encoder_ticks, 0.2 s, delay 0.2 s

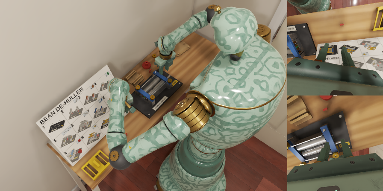R joints 74 28 -94 105 101 -99 117, 393 -92 101, -1 0 -100, -13 -99 0, 35. L joints 35 52 -41 121 109 -130 -102, 369 272 137, 0 0 -100, 35 94 0, 40. Torso joints 434. Base. Camera -138 708 1286, 36 -42 -83, -76 -65 0
2893,2372,978,3247,3194,925,3375,35,2452,2639,1579,3423,3283,566,882,40,434,0,0,2048

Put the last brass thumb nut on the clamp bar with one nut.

2849,2386,1033,3012,3176,982,3051,35,2452,2638,1578,3422,3283,565,882,40,434,0,0,2048
